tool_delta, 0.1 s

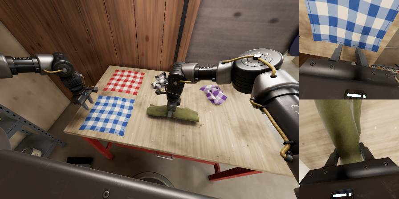R 124 584 393, 0 100 1, 18 -1 98, 61. L -370 559 416, 0 100 0, -18 0 -98, 41. Base. Camera 1448, 0 77 64, 100 0 0

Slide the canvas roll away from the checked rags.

R491497495500500500494 L500500500 B500500500
